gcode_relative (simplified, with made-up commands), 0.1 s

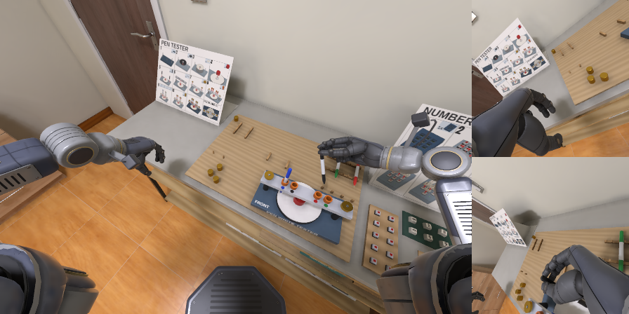R 446 -258 190, 3 96 -29, 91 -15 -39, 5, tips 16 36 124, 24 57 125, 7 57 125, -10 42 56, -22 42 51. L 439 261 128, 0 0 -100, -93 38 0, 38, tips 15 -20 125, 24 -74 125, 6 -73 125, -10 -40 66, -21 -39 59. Base. Head 0 52. Camera 108 0 592, 62 0 -79, 0 -100 0

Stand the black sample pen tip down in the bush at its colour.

T1 G91 G1 X-8.4 Y8.1 Z8.6 A3.7 B-3.8 C4.9 S0.0
T2 G91 G1 X0.0 Y0.0 Z0.0 A0.0 B0.0 C0.0 S38.6
